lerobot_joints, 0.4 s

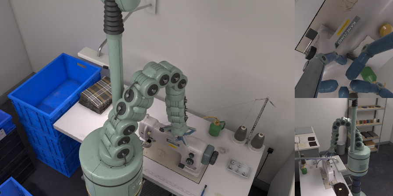R joints -61 12 -5 35 -40 -6 35, 195 378 1008, 4 30 -95, 28 91 30, 9, tips 0 0 192, 15 -5 133, 9 13 133, -9 13 133, -15 -5 133. Torso joints 334. Camera 486 -572 2318, -33 61 -71, 86 50 3
{"j1.pos": -60.9, "j2.pos": 12.4, "j3.pos": -5.0, "j4.pos": 34.9, "j5.pos": -40.2, "j6.pos": -6.3, "j7.pos": 35.5, "grip.pos": 5, "thumb_x.pos": 0.0, "thumb_y.pos": -0.1, "thumb_z.pos": 191.6, "index_x.pos": 14.7, "index_y.pos": -4.8, "index_z.pos": 133.0, "middle_x.pos": 9.3, "middle_y.pos": 12.8, "middle_z.pos": 133.2, "ring_x.pos": -9.3, "ring_y.pos": 12.8, "ring_z.pos": 133.2, "little_x.pos": -14.7, "little_y.pos": -4.8, "little_z.pos": 133.0, "t1.pos": 334.0}

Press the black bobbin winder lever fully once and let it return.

{"j1.pos": -63.0, "j2.pos": 12.3, "j3.pos": -6.0, "j4.pos": 35.3, "j5.pos": -37.8, "j6.pos": -6.9, "j7.pos": 36.4, "grip.pos": 5, "thumb_x.pos": 0.0, "thumb_y.pos": -0.1, "thumb_z.pos": 191.9, "index_x.pos": 14.3, "index_y.pos": -4.7, "index_z.pos": 133.6, "middle_x.pos": 9.0, "middle_y.pos": 13.1, "middle_z.pos": 133.1, "ring_x.pos": -9.0, "ring_y.pos": 13.1, "ring_z.pos": 133.1, "little_x.pos": -14.3, "little_y.pos": -4.7, "little_z.pos": 133.6, "t1.pos": 334.1}
